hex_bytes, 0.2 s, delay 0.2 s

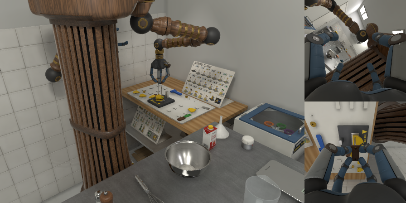R 44 651 1715, 0 100 0, -99 0 12, 37, tips 0 -28 178, 29 0 179, 1 28 178, -27 -1 178. L -258 327 1669, 66 -30 -69, 3 -90 43, 138, tips 0 79 179, 78 0 179, 0 -79 179, -78 0 179. Base. Camera 1714, -1 44 90, 100 2 0

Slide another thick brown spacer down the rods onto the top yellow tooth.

7FB7F483D7EB7F0800E3D8008008008008008008008008008008008008008008008008008004B0800800800800800800800800800800800800800800800
